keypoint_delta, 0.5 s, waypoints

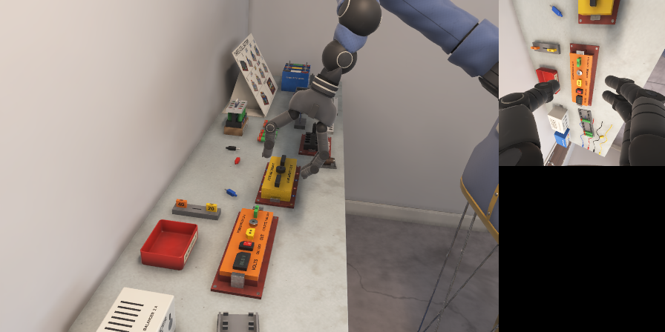R 111 467 913, -37 92 -13, 92 34 -20, 79, tips 0 -52 177, 15 50 178, -15 50 178. Base. Camera 670, 2 47 88, 100 -4 0

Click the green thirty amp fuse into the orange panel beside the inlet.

done
